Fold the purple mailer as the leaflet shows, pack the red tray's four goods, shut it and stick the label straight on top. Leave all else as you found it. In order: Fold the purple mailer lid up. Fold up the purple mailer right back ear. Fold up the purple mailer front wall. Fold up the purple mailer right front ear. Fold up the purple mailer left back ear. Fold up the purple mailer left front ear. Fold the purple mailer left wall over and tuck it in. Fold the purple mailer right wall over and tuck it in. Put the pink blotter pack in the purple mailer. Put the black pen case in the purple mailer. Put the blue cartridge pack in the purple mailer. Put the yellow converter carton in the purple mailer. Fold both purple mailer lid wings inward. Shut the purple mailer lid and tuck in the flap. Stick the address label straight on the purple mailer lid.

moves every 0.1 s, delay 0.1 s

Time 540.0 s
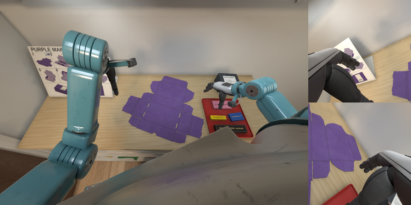C557 R575632339500600500460500592096t515488623i521606624m504606625e610590251 L458590330500600500540500408096t515512623i521394624m504394625e445593262

hold
B496500495
B487501483
B474503467
B462506452
B453507441
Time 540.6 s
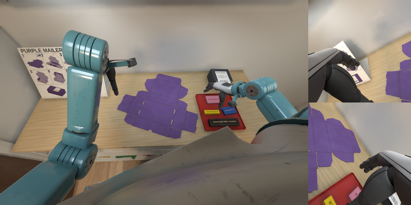C557 R575632339500600500460500592096t515488623i521606624m504606625e610590250 L458590330500600500540500408096t515512623i521394624m504394625e445593262

B449508434
B448508432
B449508434
B454507441
B463506452
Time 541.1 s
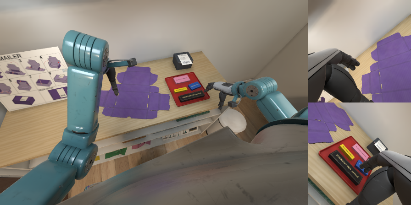C557 R574632340500600500460500592096t515488623i521606624m504606625e609590251 L458590330500600500540500408096t515512623i521394624m504394625e445593263

B475504467
B488502483
hold
hold
hold
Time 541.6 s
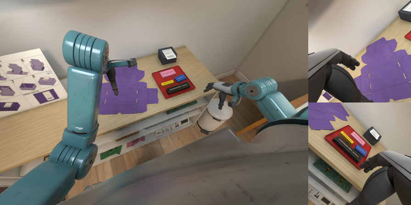C557 R575632339500600500460500592096t515488623i521606624m504606625e610590250 L458590330500600500540500408096t515512623i521394624m504394625e445593262

hold
hold
hold
hold
Rt500499499i500502499
Rt500492497i500509496m500505498
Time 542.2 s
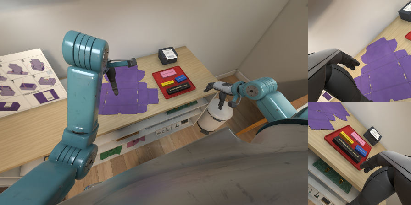C557 R575632340500600500460500592096t515488623i521606624m504606625e610590251 L458590330500600500540500408096t515512623i521394624m504394625e445593262

Rt499485492i500518489m500511493
Rt501480487i500521486m500520486
Rt502482486i500516488m500515488
Rt500489490i500510491m500510492
Ri500505495m500507494
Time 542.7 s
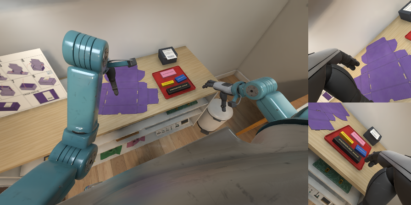C557 R575632340500600500460500592096t516465608i521628610m504625612e610590251 L458590330500600500540500408096t515512623i521394624m504394625e445593262

Rt499499498
hold
R489499504 L500504497502498497500e497505494
R471499511500501500500 L500509494506494492500e492513485
R458498516500502501500 L500514491509491488500e489519478
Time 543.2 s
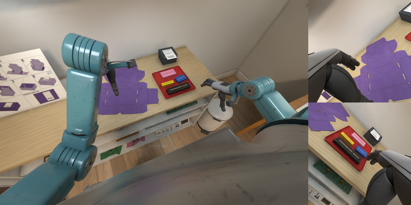C557 R569632342500600500461500592096t515464606i521630607m504630608e608593255 L458592329505600504544501410096t515512623i521394624m504394625e443596259

R455497517 L500515490510491487500e488520475
R456497517500501501500 L500515490509491486500e487519473
R456497517500502501500 L500515490509491487500e487517472
R456498516 L501515490509492487500e487516470
R456498516500501501500 L501515490509492487500e487515468
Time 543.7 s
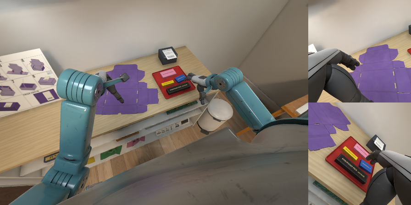C557 R545631350499600499464500593096t515464606i521630607m504630608e596601271 L460599324526594524559504419096t515512623i521394624m504394625e437605245

R456498516500502501500 L501515490509491487500e487513467
R456497517 L501516490510491487500e486512466
R456497517500501501500 L501516490510491487500e486510466
R456498517500501501500 L501516490509491487500e487507466
R457498516500502501500 L502516490509491487500e488505466
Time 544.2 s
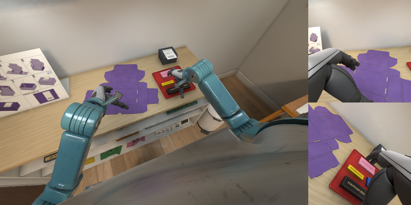C557 R522629359498600499466500594096t515464606i521630607m504630608e577606285 L461607320541579545572502431096t515512623i521394624m504394625e430611227

R457498516500502501500 L502516490509491487500e494505465
R456498516 L501516490509491487500
R456497517500501501500 L501516491510491487500
R456497517500502501500 L502516491510491487500
R456498516e467489520 L502516490510491487500
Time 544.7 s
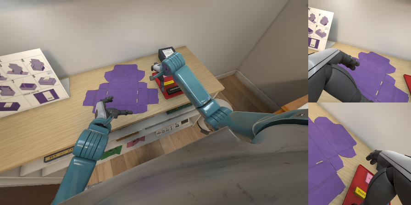C557 R498628367496600498469501595096t515464606i521630607m504630608e556604296 L462615315548559565582495443096t515512623i521394624m504394625e433613207

R456498516501501501500e477482526 L502512492507494490500
R457497517501502501500e482477530
R469498513e486480523 L500501500
R485500506e494491510
R497500501500500501500
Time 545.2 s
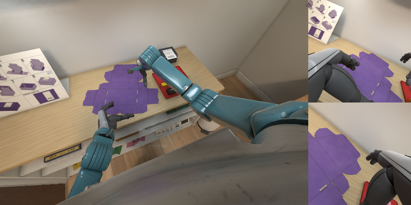C557 R480627374496600499471500596096t515464606i521630607m504630608e546595307 L463618314549550571585491447096t515512623i521394624m504394625e436613200

hold
hold
hold
hold
L500500501
hold
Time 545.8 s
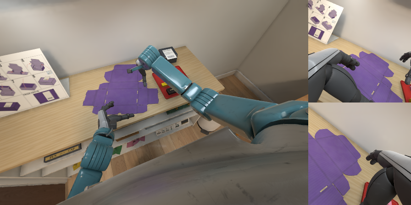C557 R480627374495600499471500596096t515464606i521630607m504630608e546595308 L463617314549550571584491447096t515512623i521394624m504394625e436613201

hold
hold
hold
R500505500e498507498 L500505500e499504500
R500513500e496516496 L500512500e499511500
R500520500e495524496 L499520500e500518500
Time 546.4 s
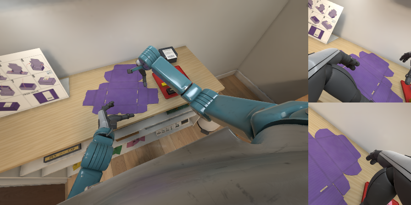C557 R480628373495600499471500596096t515464606i521630607m504630608e546596306 L463618313549550571585491447096t515512623i521394624m504394625e436613200

R500525500e495528496 L500524500e501521499
R500528500499500500500e495529495 L500527500e501522498
R500525500e496527497 L500524500500499499500e501521499
R500521500e497526499 L500521500e500521500
R499521500e497526499 L500521500500500500500e500521500
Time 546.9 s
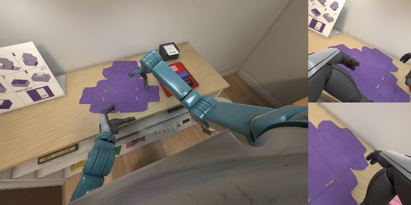C557 R482630370495600498471501596096t515464606i521630607m504630608e545599301 L464619310549550571585491448096t515512623i521394624m504394625e437613196

R500521500e497526499 L500521500e500521500
R500521500e498526499 L500521500e500521500
R500521500e497526499 L500521500e500521500
R500521500e496527498 L500521500e500521500
R500518500e496527498 L500519500e500521501
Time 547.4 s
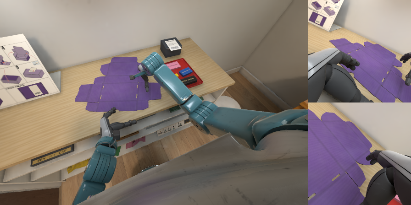C557 R484629366495600498471501596096t515464606i521630607m504630608e545602296 L466619306549550571585491448096t515512623i521394624m504394625e439612192

R500513500501500500500e495526500 L500514500e500521502
Re495516499 Le500513502
R500500500
hold
hold
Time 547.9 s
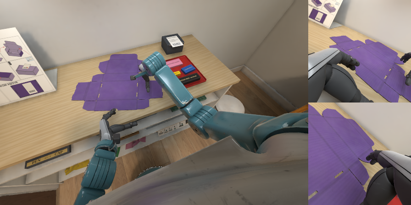C557 R485626364495600499471500596096t515464606i521630607m504630608e544603294 L467617304549550571585491448096t515512623i521394624m504394625e440612191

hold
R499516500e508501501
R498528499e515500504
R500528500e516499505
R501519499500500501500e514498505
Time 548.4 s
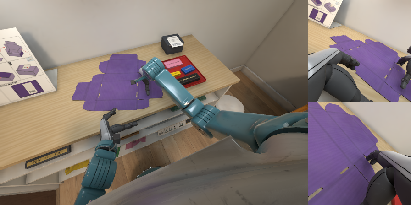C557 R484635363496600499471500596096t515464606i521630607m504630608e549603295 L467617304549550571585491448096t515512623i521394624m504394625e440612190

R503510491500497501500e516501500
R507507482498493500500e518505494
R510507475498490499500m501498502
R512507470499488500500m501497503
R512507468499488500500m501496503
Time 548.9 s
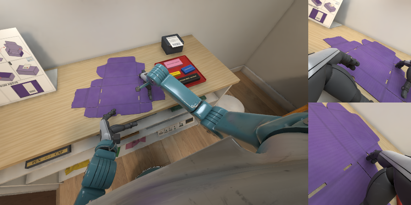C557 R487636355494600499460499591096t516463606i521630607m504633606e559604293 L467617304549550571585491448096t515512623i521394624m504394625e440612191

R511506468498488499500m501495504
R510507467498487499500
R509507467499488499500m501494504
R509507470499489499500m501493505
R507505475498491499500m501492504
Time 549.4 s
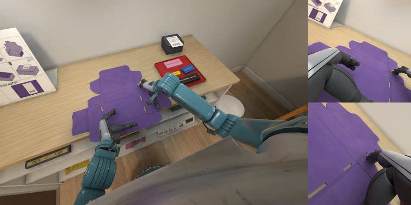C557 R492636340495600499442498581096t515463606i521630607m504633607e571606287 L467617304549550571585491448096t515512623i521394624m504394625e440612191

R505498484498494499500m501492504 L500503500
R503490492t500501501m501491504 L500507500
R501482498 L500508500
R500479500m500501500 L500508500
R500487500m499505498 L500505500501500501500
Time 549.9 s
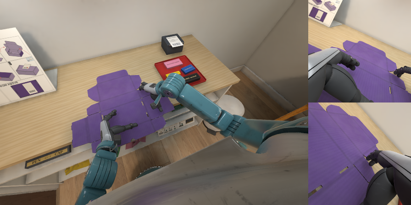C557 R494629335496600497437500578096t515464606i521630607m505625611e573605287 L467620304549550571585491448096t515512623i521394624m504394625e440612190

R500496500
L500500500500500500500
Rm500501499
L500500500
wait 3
R499500501
hold
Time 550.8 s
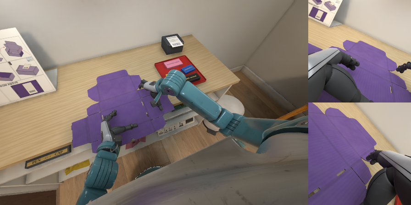C557 R494628335496600497437500578096t515464606i521630607m504630608e572605288 L467620303549550571585492448096t515512623i521394624m504394625e440612189

hold
Rt500499500
hold
Rt500500501i500499501
Rt500505504i500494506m500497503
Rt500512510i500485512m500489509
Rt500520514i500479515m500486512
Rt499519512i500481512m500484512
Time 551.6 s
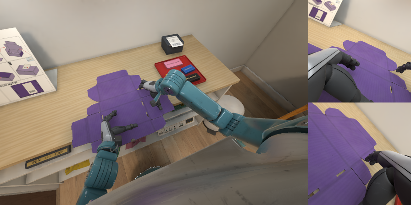C557 R493628336496600497437500578096t515471613i521621615m504624614e572605288 L467620303549550571585492448096t515512623i521394624m504394625e440612189

Rt501514507i500488506
Rt500507503m500489506
hold
hold
R501499500499500501500m500499500 L500501500
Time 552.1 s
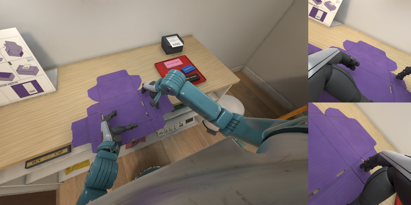C557 R493628336496600497437500578096t515488623i521606624m504607625e572605288 L467620303549550571585492448096t515512623i521394624m504394625e440612189

R504497501495503506500 L500502500
R507494503490505511500 L500504499
R509493504488506514500 L500505499
R510493504487507514500 L500505500
R510493504487507514500 L499505500
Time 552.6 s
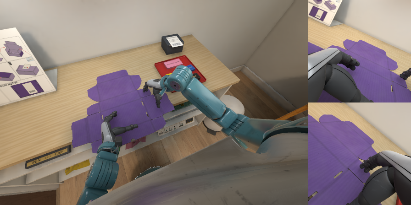C557 R496626336479596483443502582096t515488623i521606624m504607625e576605286 L467622303549550571585492448096t515512623i521394624m504394625e441612189

R509493504487506514500 L499504500
R509493503487506513500 L500504499
R509494503488507513500 L500505499
R509494503488507514500 L500505500
R509494503487506514500 L499505500
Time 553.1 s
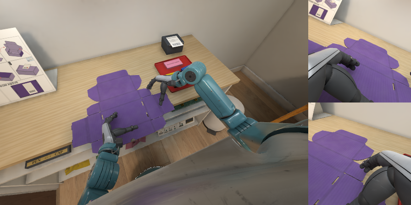C557 R500622338454582466452510587096t515488623i521606624m504607625e580605282 L467624303549550571585492448096t515512623i521394624m504394625e441612188

R509494503487506514500 L500505500
R509494502487506513500 L500505499
R508494502488507513500 L500504499
R508495503488507514500 L500505499
R508495502487506514500 L500505500
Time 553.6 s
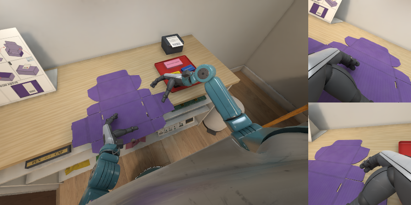C557 R503617339431558456459519589096t515488623i521606624m504607625e581607277 L467627303549550572585492448096t515512623i521394624m504394625e441611187

R507496505488506513500 L500505500500500501500
R496501520491505510500 L500504499503500505500e502499497
R484506535493503507500 L500505498506500509500e506498493
R477509544494502505500 L500505498507500511500e509498492
R477510545495502504500 L501505497507499511500e506498494
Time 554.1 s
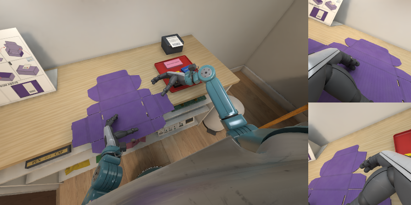C557 R501617349419535453462528588096t515488623i521606624m504607625e572606285 L466629302545550574585502447096t515512623i521394624m504394625e444611185

R477510545495503504500 L501505497507500511500e500499497
R477510545495503505500 L501505498507500511500e500499497
R478510543496503504500 L501506498507500511500e499500499
R480509539496502504500 L501505498507500510500e498500500
R485507527497502502500 L500503498505500507500t498500500
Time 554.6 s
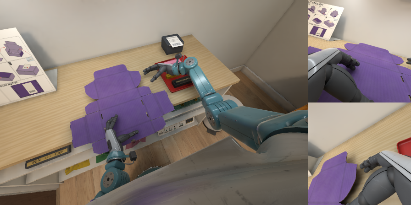C557 R488621372414523454462533586096t515488623i521606624m504607625e555595306 L467632301534548581582526450096t517512623i521394624m504393625e443610183

R493503512 L500502499
L500501500500500501500
Lt497500500
Lm499501500
R500501501500500500500 Lt497500500
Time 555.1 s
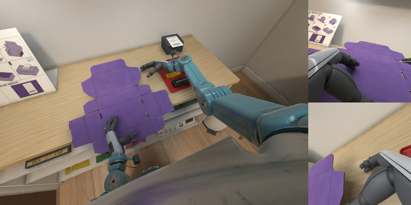C557 R485622377414521454463534586096t515488623i521606624m504607625e552592309 L467632301532547582581531450096t516512623i521394624m505393625e443610183

R497500500
R485500495500500501500 Lt496500500
R474501489499501502500
R468502487499501502500
R468501487499501502500 Lm499501501
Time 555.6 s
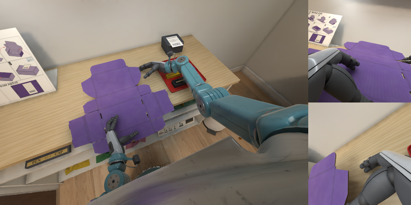C557 R478623374413519455463534586096t515488623i521606624m504607625e548594306 L467632301532547582581531450096t515512623i521394624m504393625e443610183

R468501487499501502500
R471501488
R482501493500500501500 Lm499502500
hold
hold
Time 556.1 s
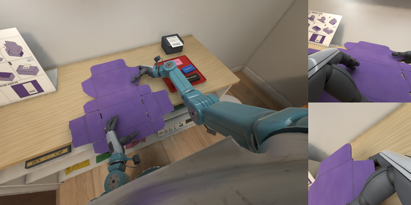C557 R465623369412516455462534586096t515488623i521606624m504607625e543596303 L467632301532547582581531450096t515513623i521394624m504393625e444610184

hold
R500498501 L499500502496500493500
R500495501 L498498503491500487500t498499500
R500494501 L498498504489500484500
R500494500 L498498504490500484500
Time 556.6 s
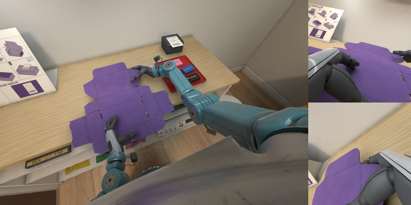C557 R465622369412516455462534586096t515488623i521606624m504607625e543596303 L466631302538549579584518449096t514513623i521394624m505394625e443611184

R500492500 L499498504490500484500t500499500m497502501
R501489498501500500500 L500499503490501485500t502500500
R504475493503500500500e519507494 L501501502493501490500
R506462486506499499500i501499501e533508495 Lt502501500m495502501
R509458479507495499500e534505497
